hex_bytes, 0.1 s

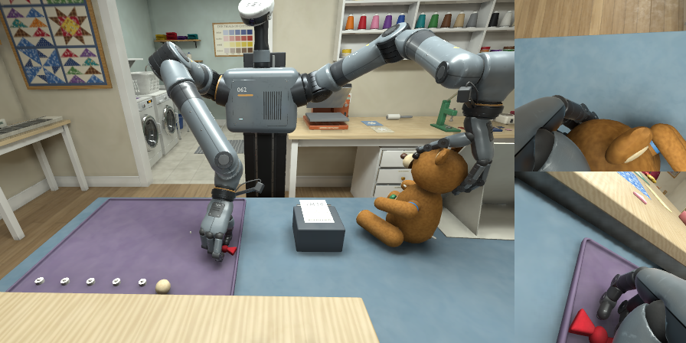R -99 465 511, 0 100 -1, -33 -1 -94, 16, tips 17 24 107, 26 70 109, 6 43 74, -13 40 67. L 436 251 545, -39 80 46, -53 -60 60, 96, tips 17 15 121, 29 -104 123, 6 -106 123, -17 -97 121. Base. Camera 469, -1 42 91, 100 2 0

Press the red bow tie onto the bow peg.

800800800800800800E3580081B7FF7F67E7800800800800800800800800800800800800800134800800800800800800800800800800800800800800800
